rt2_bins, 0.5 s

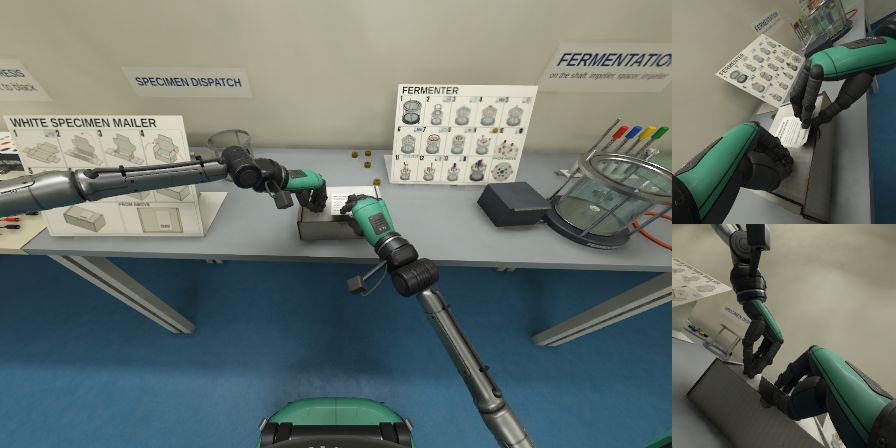R 526 -26 916, 72 37 -58, 52 26 81, 2, tips 15 36 124, 21 52 126, 4 53 125, -12 53 122, -28 54 110. L 557 49 904, 12 -15 -98, -61 77 -19, 0, tips 15 -45 122, 21 -53 125, 4 -50 125, -13 -51 122, -27 -53 109. Base. Head 0 40. Camera 137 0 1296, 68 0 -73, 0 -100 0

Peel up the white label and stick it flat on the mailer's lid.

0 127 128 126 128 128 128 255 129 137 124 127 121 125 128 126 126 128 125 128 128 125 128 128 128 128 128 128 128 255 128 128 128 128 128 128 128 128 128 128 128 128 128 128 128 128 128 128 128 128
